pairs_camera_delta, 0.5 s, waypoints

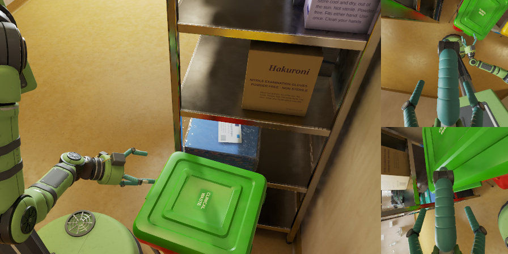R -135 140 1030, 81 15 57, -1 97 -24, 102. L -151 -344 829, 1 72 70, 55 58 -60, 102. Camera 1638, -1 -72 -70

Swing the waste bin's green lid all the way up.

R: position x=-12 y=+23 z=+12 rotation rx=-6.8 ry=+5.5 rz=+4.7 grip=+1 | L: position x=+0 y=+0 z=+0
